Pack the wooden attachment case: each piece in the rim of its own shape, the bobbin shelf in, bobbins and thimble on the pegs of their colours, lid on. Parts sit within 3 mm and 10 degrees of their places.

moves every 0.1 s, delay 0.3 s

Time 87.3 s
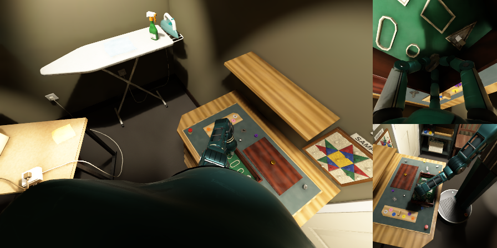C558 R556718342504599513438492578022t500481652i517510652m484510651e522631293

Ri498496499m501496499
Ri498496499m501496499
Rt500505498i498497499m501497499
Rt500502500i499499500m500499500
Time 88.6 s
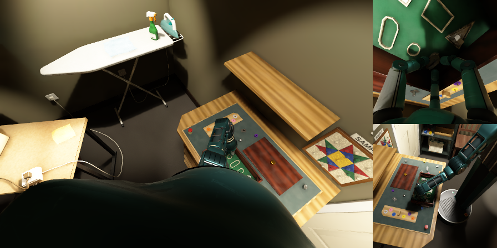C558 R556716342504599513438492578030t500477652i520512652m480512652e521632291

R531492449502519501500
R532498446503521500500
R532500445503523499500
R532500446502523499500
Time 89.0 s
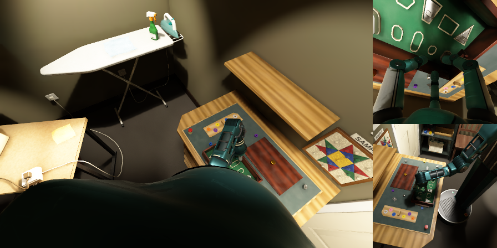C558 R564703329505599513452490587037t500473652i523513652m477513652e522638279

R532500446502523499500
R531500446501524499500
R532500447500524500500
R532501448499523501500
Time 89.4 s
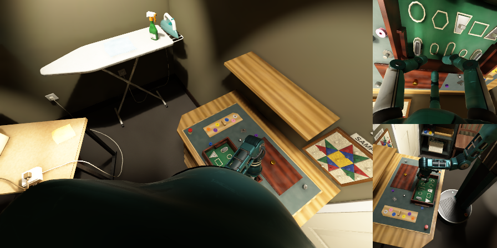C558 R578703306510598516483486598037t500473652i523513652m477513652e523641267

R528503455498520504500
R522509464497516506500
R516521477496510509500
R509531489496505510500
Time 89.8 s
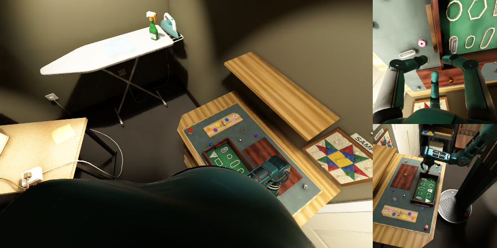C558 R592703283514598513518484597037t500473652i523513652m477513652e529641261

R503527497497502507500
R500518499
R499509500
R498503500500500500500
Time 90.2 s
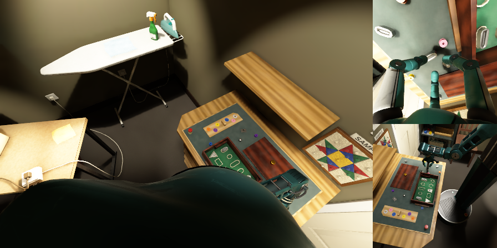C558 R599711272503600507535492593037t500473652i523513652m477513652e543635262

hold
hold
hold
R501502501t500503500i497498500m503498500
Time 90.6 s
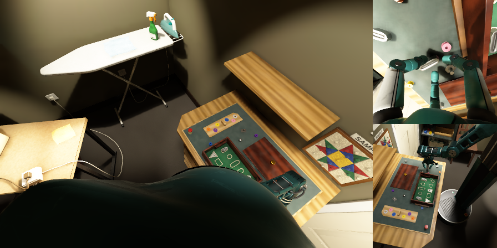C558 R598716271501600506536494593037t500473652i523513652m477513652e547633263

R501504501t500503499i496498499m504497499
R500506500t500502500i499499500m502499500
R500508500t500502499i498499499m502499499
R500507500t500504499i495497498m505497498
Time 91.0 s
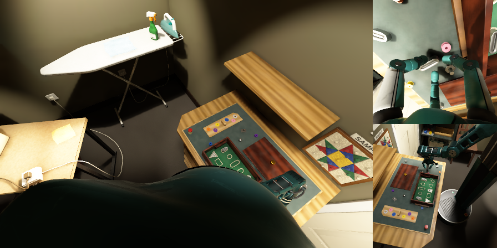C558 R598717271501600506536494593036t500474652i523513652m477513652e547633263

R500504500t500500501i499500500m501499500
Rt500502500i497498499m504498499
Rt500499501i502501502m498501502
R500500500m498501501
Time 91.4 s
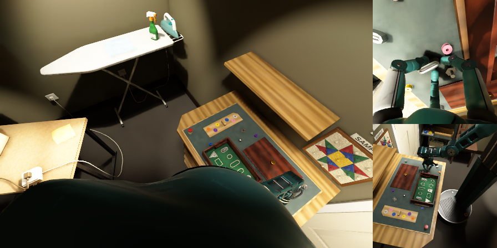C558 R599720272501600506536494593027t500478651i519511651m481511651e549631264

hold
Rt500499500
Rt500503500i497498500m502499500
Rt500505500i495497500m504498500
R500501500t500505500
Rt500505500i495497500m504498500
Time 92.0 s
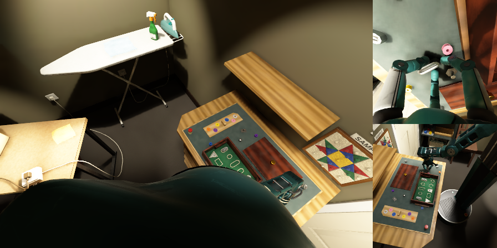C558 R599720272501600506536494593028t500477652i520511653m481511652e550631264

R500501500t500501499i498499499m501499499
Rt500504498i494497497m506497497
R500500500t500506497i491495495m509495495
R500499500
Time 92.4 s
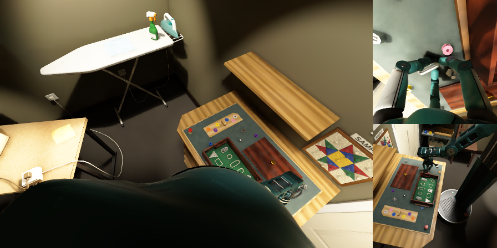C558 R599720272501600506536494593020t500482653i515509653m483510653e550631264

R500498500i493496496
R500497500t500506497i494497497
R500495500
R500495500i495497498m507495497
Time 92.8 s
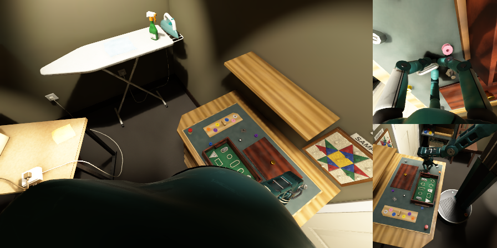C558 R599720272501600506536494593017t500483652i513508652m485509652e550631264

R500496500
hold
hold
hold
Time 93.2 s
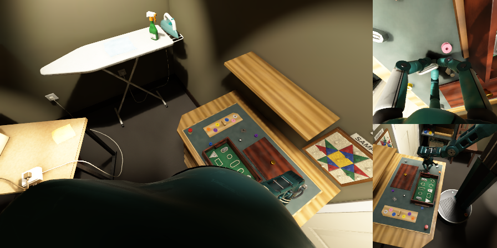C558 R599718272501600506536494593017t500483652i513507652m485509652e549632264

R498493503500498500500m507494496
R495485507500494500500m507494496
R488474517500485500500m507494496
R481464527499476499500t500505498i497499498m505495497
R474468537499468498500m506494497
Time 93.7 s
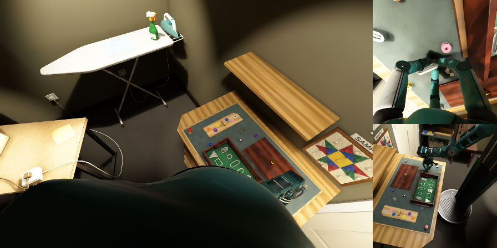C558 R598717272501600506535494594017t500483652i513507652m485509652e547633264

R469479544499462498500t500506497m507494496
R467490547499458499500m507494496
R467497547499457499500m507493496
R467500547499457499500i500500501m507493496
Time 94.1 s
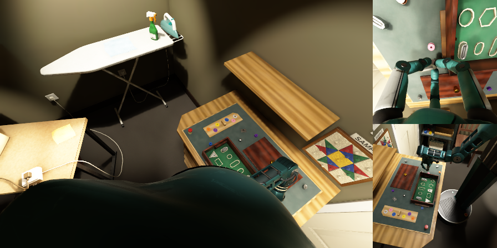C558 R591704283501600505503495600014t500483652i509505650m485509652e534639265

R468500546499459499500m506493496
R471503540500464499500m506493496
R477508533500470499500m506493496
R485521522500480500500m506493496
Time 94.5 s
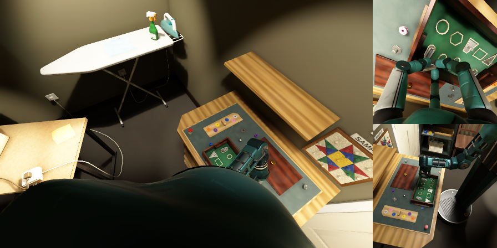C558 R577702303500600503443498582014t500483652i509505650m485509652e522642267

R492532511501490501500m506493496
R497529504m506493496
R500518501501500500500m506493496
R501509500i501500500m506492496
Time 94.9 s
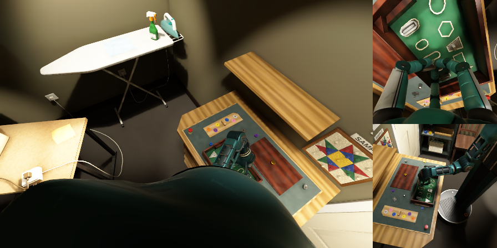C558 R567706317500600501413500549014t500483652i510506650m485509652e518642269

Rt499505498i502501500m505493497
R500501500t500503499i500500499m504496498
Rt500502500i501500500m502497499
Rt500503499m503497498
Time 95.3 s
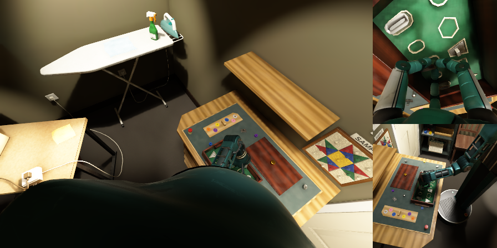C558 R565715318499600502412499547014t500483652i510506650m485509652e518642270

Rm503497499
Rm503497498
Rm504496498
Ri499500500m504496498
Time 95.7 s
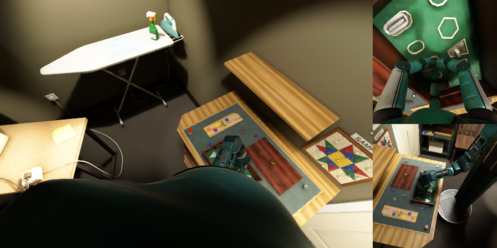C558 R566716318500600502412499547015t500482652i511506650m484509652e518642270

Ri501500500m504496498
Rm504496498
Rm504496498
Rm504496498
Rm504496498
Rm504496498
Rm504496498
Rm504497498
R500500500501500499500i499500500m504496498
R499500499503500494500t500504499i498499500m505496498
R497501498506501489500t500503499i499500500m504496498
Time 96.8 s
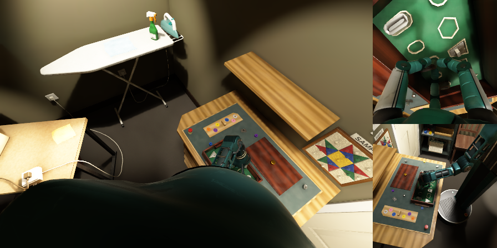C558 R566716318500600502412499547016t500483652i511507650m484509652e518642270

R495501498506501488500m503497498
R496500498505501490500m503497498
R498500499503501494500m504496498
Rm504496498
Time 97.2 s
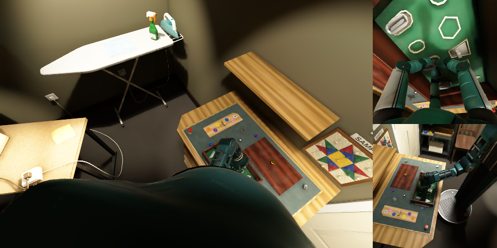C558 R565716317510599508412505548015t500483652i510506650m484509652e514643266

R500500500m504496498
Rm504496498
Rm504496498
Rm503496498
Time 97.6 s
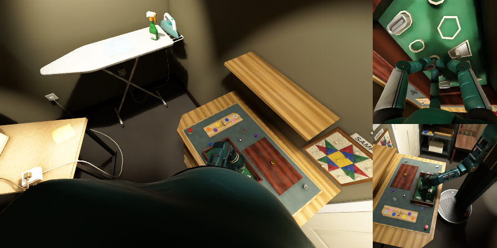C558 R565716318518598511413510549015t500483652i510506650m484509652e512644262

Rm503497498
Rm503497498
Rm503496498
Rm504496498
